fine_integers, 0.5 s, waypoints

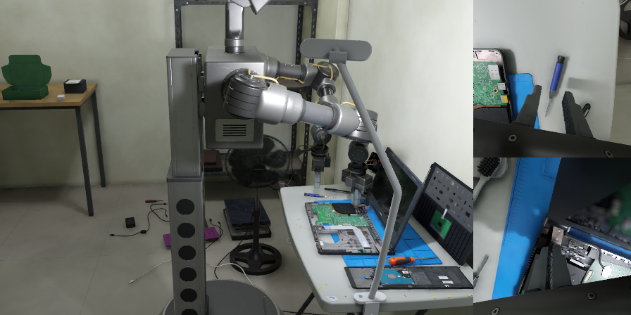R 512 45 34, 6 4 -100, 53 -85 0, 4. L 386 153 62, 0 0 -100, 27 96 0, 31. Base. Camera 0 -1473 803, 4 93 -36, 100 -4 1
51210,4460,3401,-29980,-8673,-1054,432,38589,15316,6215,-4232,-31115,71,3098,0,0,0

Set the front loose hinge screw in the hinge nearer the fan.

51219,4459,3557,-29980,-8668,-1043,163,38570,15292,6261,-4235,-31120,75,3098,1,0,2
